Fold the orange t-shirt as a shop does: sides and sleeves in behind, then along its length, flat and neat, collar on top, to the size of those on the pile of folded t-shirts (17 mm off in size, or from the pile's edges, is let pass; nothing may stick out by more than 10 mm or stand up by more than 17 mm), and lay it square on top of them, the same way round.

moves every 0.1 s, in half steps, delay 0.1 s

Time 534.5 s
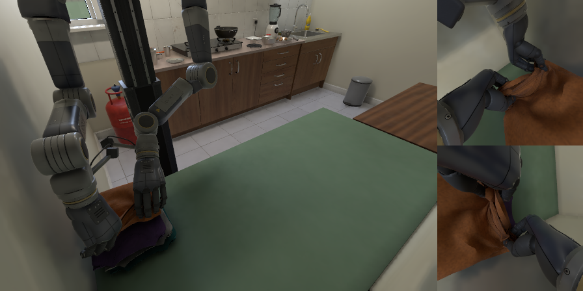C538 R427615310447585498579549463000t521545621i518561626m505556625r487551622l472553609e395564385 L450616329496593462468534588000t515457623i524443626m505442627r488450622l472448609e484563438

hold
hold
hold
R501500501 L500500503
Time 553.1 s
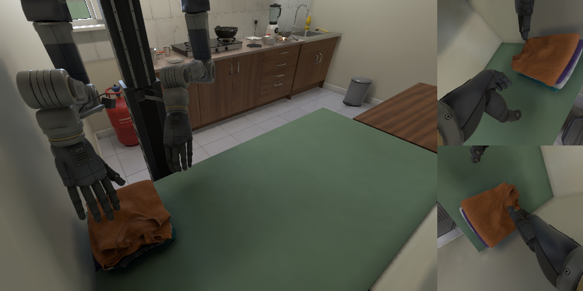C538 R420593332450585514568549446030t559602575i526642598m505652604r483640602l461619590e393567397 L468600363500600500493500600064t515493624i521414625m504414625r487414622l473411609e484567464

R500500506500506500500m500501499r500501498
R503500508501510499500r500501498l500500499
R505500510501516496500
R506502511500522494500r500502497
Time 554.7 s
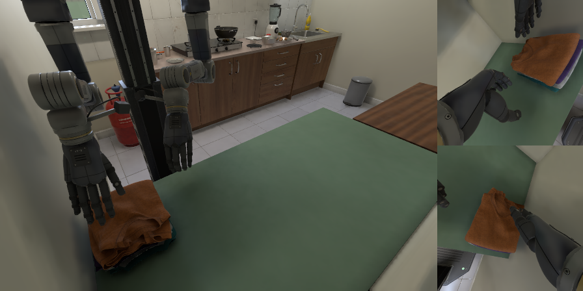C538 R429595338485590541526544414029t555604574i526643597m505653602r483645597l460621588e393567401 L468600363500600500493500600064t515493624i521414625m504414625r487414622l473411609e484567464

R511504499502530491500
R510504498502530491500l500503497
R510502495501528493500
R510504495501528493500
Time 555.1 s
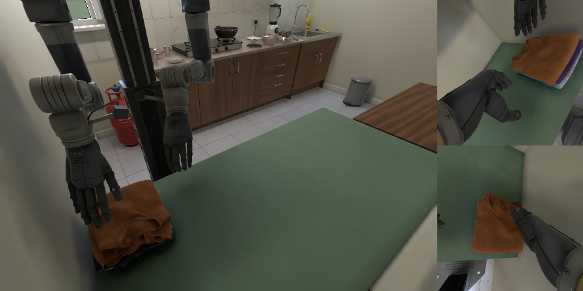C538 R432597338500590544509544411029t555604574i526643597m505653602r483645598l461619590e393567401 L468600363500600500493500600064t515493624i521414625m504414625r487414622l473411609e484567464

R508504494501528493500l500500499
R507504493501530493500l500500499
R506504490501530493500l500499500
R505504488501528493500l499502497
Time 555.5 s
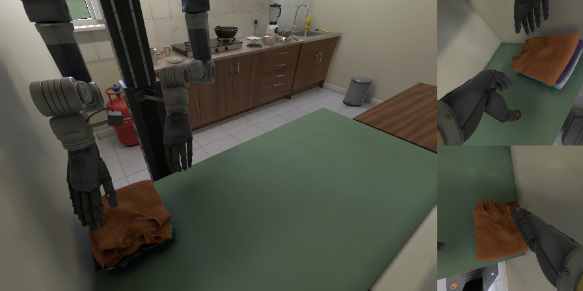C538 R434598336515589544491545411029t555604574i526643597m505653602r483645598l461621588e393567401 L468600363500600500493500600064t515493624i521414625m504414625r487414622l473411609e484567464

R505504488501528493500l499503496
R505504486501528493500
R505506486501530493500
R503506487501530493500
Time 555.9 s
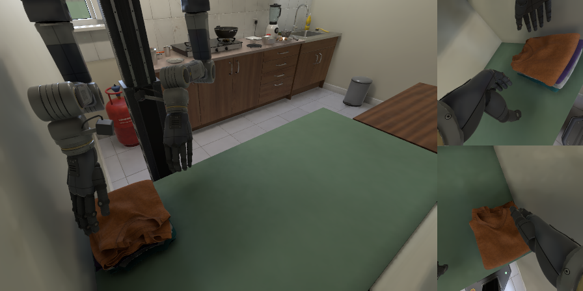C538 R436599332529587540474547416029t555604574i526643597m505653602r483645598l461620588e393567401 L468600363500600500493500600064t515493624i521414625m504414625r487414622l473411609e484567464

R502504486501528493500
R502504483501526493500
R500504484502524494500
R499502489501518496500
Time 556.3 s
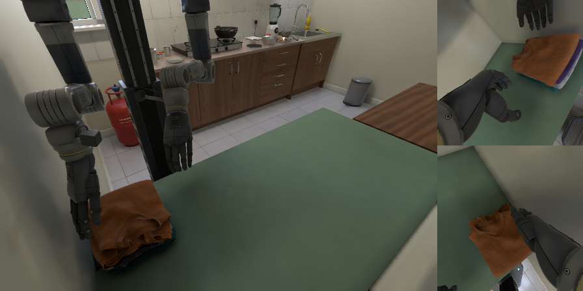C538 R437600328542585533459550423029t555604574i526643597m505653602r483645598l461621588e394567400 L468600363500600500493500600064t515493624i521414625m504414625r487414622l473411609e484567464

R498500493500512497500
R498500496500508497500
hold
hold
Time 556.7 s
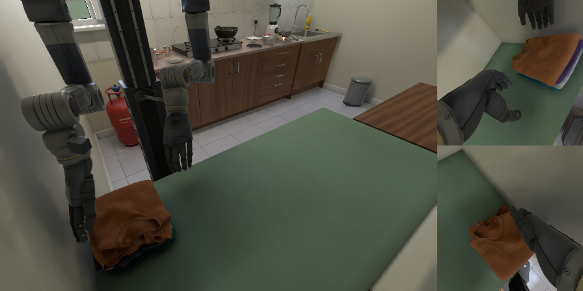C538 R437601326548583529453552429029t555604574i526643597m505653602r483645598l461621588e394567399 L468600363500600500493500600064t515493624i521414625m504414625r487414622l473411609e484567464

hold
R499500501
R499504499501500501500
R497508497504502501500
R498510496
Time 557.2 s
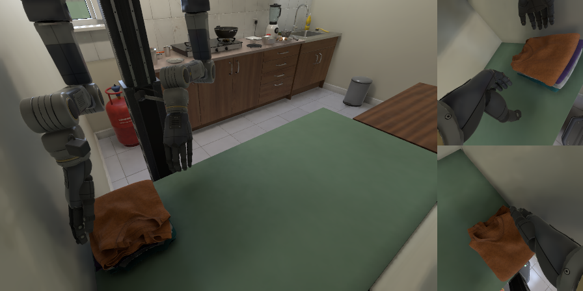C538 R437601325547583529452552429029t555604574i526643597m505653602r483645598l461621588e394567399 L468600363500600500493500600064t515493624i521414625m504414625r487414622l473411609e484567464

R498510496503502500500
R497508497503502500500
R497508500503502500500
R499508501503502500500
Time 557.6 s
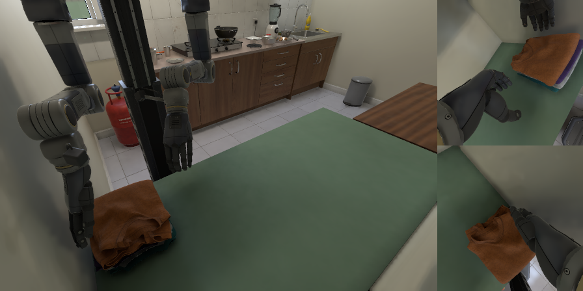C538 R436604324548582531451554432029t555604574i526643597m505653602r483645598l461621588e395567397 L468600363500600500493500600064t515493624i521414625m504414625r487414622l473411609e484567464

R499510501
R499510501l500499500
R500510503
R501508501l499502497
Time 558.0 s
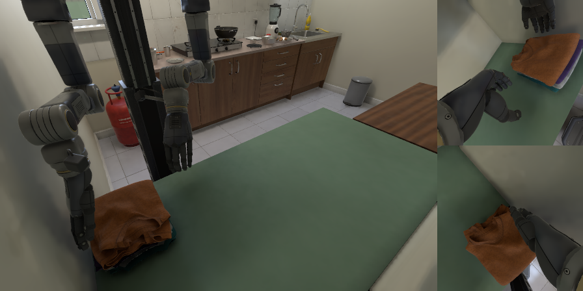C538 R436606324548582532451555433029t555604574i526643597m505653602r483645598l461619590e395567397 L468600363500600500493500600064t515493624i521414625m504414625r487414622l473411609e484567464

R500508503l499504495
R499510501
R499510501
R499510501
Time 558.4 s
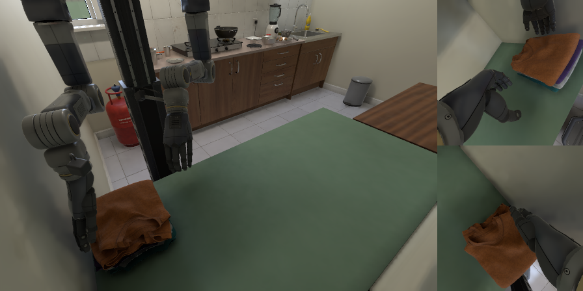C538 R436609324548582532451555433029t555604574i526643597m505653602r483645598l460620589e394567398 L468600363500600500493500600064t515493624i521414625m504414625r487414622l473411609e484567464

R500510503
R500510503
R500510503
R500510503
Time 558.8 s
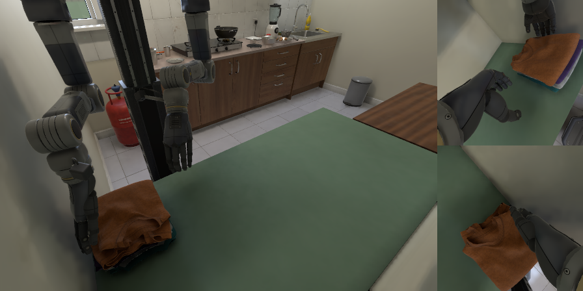C538 R436611324548582532451555433029t555604574i526643597m505653602r483645598l460620589e394567398 L468600363500600500493500600064t515493624i521414625m504414625r487414622l473411609e484567464

R499510501
R499510501
R500510503
R500510503m500500501
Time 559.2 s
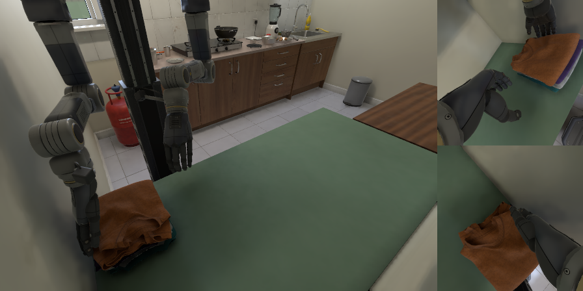C538 R436613324548582531451555433029t555604574i526643597m505653602r483645598l460620588e394567399 L468600363500600500493500600064t515493624i521414625m504414625r487414622l473411609e484567464

R500510503
R500498503
Rm499501499
Rm499500500
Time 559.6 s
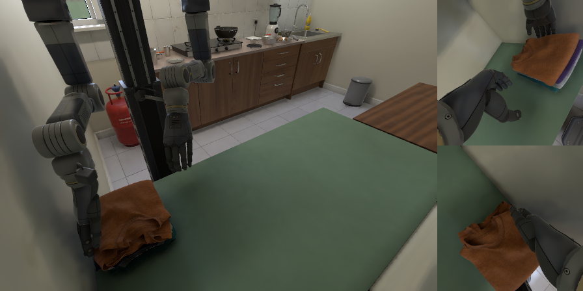C538 R436614324548582531450554432030t555604574i527643597m505654602r483645598l460620588e394567399 L468600363500600500493500600064t515493624i521414625m504414625r487414622l473411609e484567464

hold
Rm500500499
Rm500499500
Rm500501499
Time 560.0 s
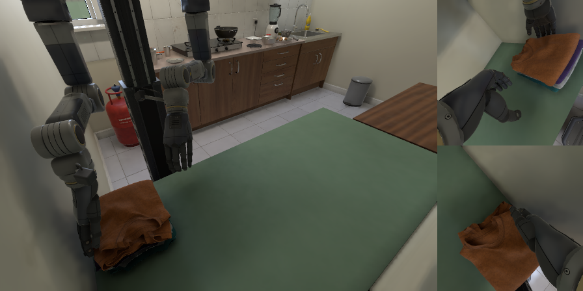C538 R436614324548582531451555432030t555604574i526643597m504654602r483645598l460621588e394567399 L468600363500600500493500600064t515493624i521414625m504414625r487414622l473411609e484567464

Rm500499500
Ri500501500m500499501
R502500504m500499500
R503498505m500499501
